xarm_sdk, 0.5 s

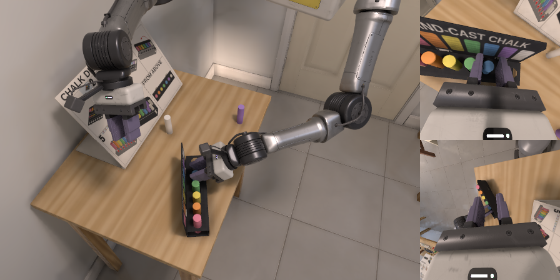R 778 -52 331, 38 37 -85, 27 -92 -28, 26. L 657 38 89, 51 -66 -56, -79 -61 0, 27. Base. Camera 1025 329 867, -50 -33 -80, -55 83 0
right.set_servo_cartesian([778.2, -52.0, 330.8, -161.7, -26.4, 7.7])
right.set_gripper_position(235)
left.set_servo_cartesian([657.0, 37.7, 88.6, -180.0, -56.1, -52.5])
left.set_gripper_position(248)
base.move(0.0, 0.0, 0.0)

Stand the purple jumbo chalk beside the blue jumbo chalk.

right.set_servo_cartesian([778.1, -51.6, 330.8, -161.7, -26.4, 7.7])
left.set_servo_cartesian([574.4, 44.2, 110.8, -179.7, -56.1, -57.3])
left.set_gripper_position(312)
base.move(0.0, -0.1, 0.0)
